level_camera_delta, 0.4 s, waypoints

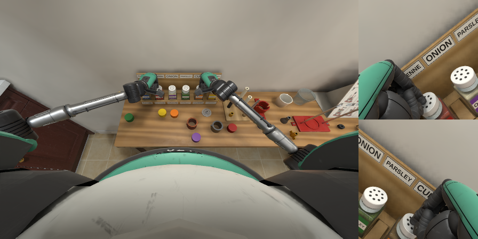R 117 508 456, -15 94 31, -17 -34 93, 0, tips 21 44 80, 18 46 124, 6 43 74, -10 40 67, -22 39 60. L -123 507 453, 13 93 33, -16 35 -92, 0, tips 21 -44 80, 17 -48 124, 6 -43 74, -10 -40 66, -22 -39 60. Base. Head 0 63. Camera 1435, 0 89 45, 100 0 0

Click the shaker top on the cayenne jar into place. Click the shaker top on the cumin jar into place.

R501519501498500500500t501501500i499501500m500500501r500500500l500500500 L501521500498500500500t500500500i499498501m500500500r500500500l500500500 B500500500
